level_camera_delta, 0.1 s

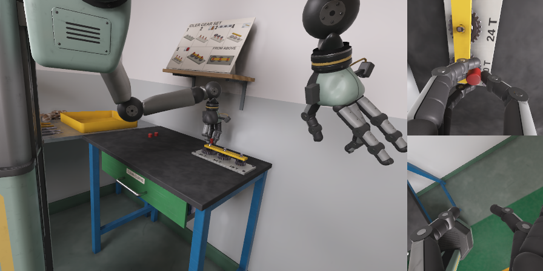R 274 87 409, 38 91 18, 42 1 -91, 50, tips 0 -35 145, 23 102 129, 0 33 147, -23 103 129. L 65 271 965, 8 99 8, -65 11 -75, 18, tips 0 17 144, 23 -1 145, 0 -19 147, -23 -5 146. Base. Camera 1153, 3 25 97, 99 -11 0

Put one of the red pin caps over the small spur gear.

R500500500500500500501t500500500i500501500m500500500r500500500 L525499485500500500485t500496499i500500500m500507498r500500500 B500500500
